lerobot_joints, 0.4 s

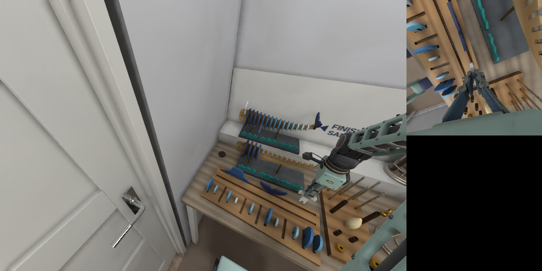R joints 20 25 9 113 -5 43 -89, 463 -94 128, 0 0 -100, 99 -15 0, 7. Torso joints 353. Base. Camera -4 172 699, 69 34 -64, 44 -90 0
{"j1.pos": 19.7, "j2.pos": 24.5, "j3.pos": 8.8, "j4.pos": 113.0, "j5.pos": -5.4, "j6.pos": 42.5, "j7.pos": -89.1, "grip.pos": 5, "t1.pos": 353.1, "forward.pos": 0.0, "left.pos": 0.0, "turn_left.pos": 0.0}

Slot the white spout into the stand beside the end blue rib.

{"j1.pos": 10.1, "j2.pos": 21.7, "j3.pos": 7.6, "j4.pos": 105.4, "j5.pos": -3.4, "j6.pos": 53.5, "j7.pos": -66.6, "grip.pos": 0, "t1.pos": 353.1, "forward.pos": -0.1, "left.pos": 0.0, "turn_left.pos": 0.0}
